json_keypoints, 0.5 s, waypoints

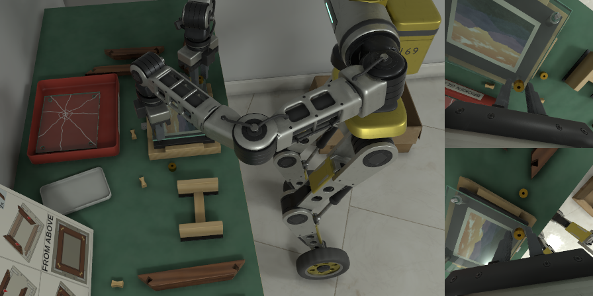R 426 -44 933, 0 0 -100, -68 -73 0, 28. L 538 141 934, 0 0 -100, -30 95 0, 28. Base. Camera 424 892 1834, -4 -61 -80, -100 6 0
{"right": {"points": [426.2, -44.0, 1053.3, 442.7, -26.5, 933.3, 410.1, -61.4, 933.2]}, "left": {"points": [537.9, 140.3, 1053.8, 531.0, 163.4, 933.8, 545.6, 117.6, 933.8]}, "base": [0.0, 0.0, 0.000]}

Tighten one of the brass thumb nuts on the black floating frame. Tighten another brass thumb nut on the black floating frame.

{"right": {"points": [426.8, -44.2, 1052.8, 416.5, -22.3, 932.8, 437.1, -65.5, 932.7]}, "left": {"points": [538.2, 139.6, 1054.1, 514.3, 141.5, 934.1, 562.2, 138.7, 934.1]}, "base": [0.2, 0.0, 0.001]}
